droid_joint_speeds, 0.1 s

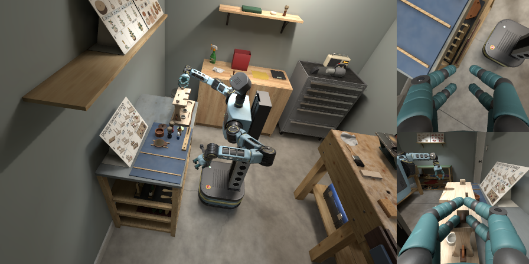R joints 60 63 -37 72 -30 93 -162, 498 -283 242, 1 99 -15, 100 -1 0, 0, tips 19 -5 131, 19 8 130, -19 12 132, -19 -12 132. L joints 73 136 -67 133 -58 76 -155, 263 419 103, 24 -26 -93, -87 -48 -9, 21, tips 19 18 131, 19 -19 131, -19 -19 131, -19 18 131. Torso joints 572. Base. Camera 288 1273 1155, 1 -74 -67, -99 -11 11

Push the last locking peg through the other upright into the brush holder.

[-0.03, 0.03, 0.01, 0.05, 0.02, -0.02, 0.00, 1.00, 0.000, 0.000, 0.000, 0.000, 0.000, 0.000, 0.000, 0.000, 0.000, 0.000, 0.000, 0.000, 0.00, 0.00, 0.00, 0.00, 0.00, 0.00, 0.00, 0.81, 0.000, 0.000, 0.000, 0.000, 0.000, 0.000, 0.000, 0.000, 0.000, 0.000, 0.000, 0.000, 0.000, 0.000, 0.000, 0.00]
